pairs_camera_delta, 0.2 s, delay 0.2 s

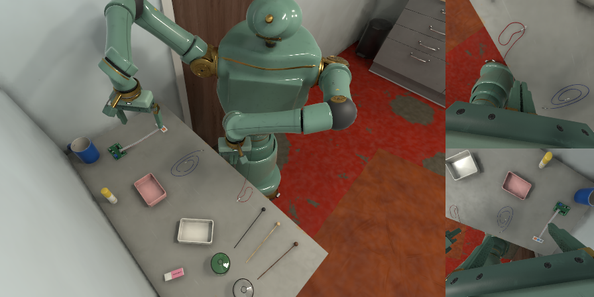R -260 -85 760, 0 57 82, -99 -12 8, 110. L 40 46 904, -1 57 82, -100 4 -4, 2. Camera 876, 0 -57 -82

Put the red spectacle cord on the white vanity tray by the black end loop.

R: position x=+0 y=-1 z=+0 rotation rx=-0.1 ry=+0.0 rz=+0.0 | L: position x=+0 y=-4 z=-3 rotation rx=-0.5 ry=-0.2 rz=-0.5 grip=-2
